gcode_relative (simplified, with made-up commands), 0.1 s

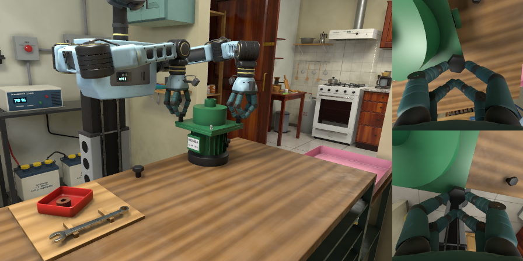R 368 16 1061, 0 0 -100, 14 -99 0, 23, tips 18 -20 130, 19 19 131, -19 3 129, -19 -6 129. L 566 151 1061, 0 0 -100, 38 93 0, 24, tips 20 19 130, 19 -21 131, -19 -9 128, -19 0 128. Base. Camera 1072 -701 1253, -63 74 -25, 76 65 3

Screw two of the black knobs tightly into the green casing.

T1 G91 G1 X0.5 Y1.4 Z0.0 A0.0 B-0.2 C-5.1 S8.1
T2 G91 G1 X-1.1 Y-0.6 Z0.0 A0.0 B0.0 C-3.6 S9.6
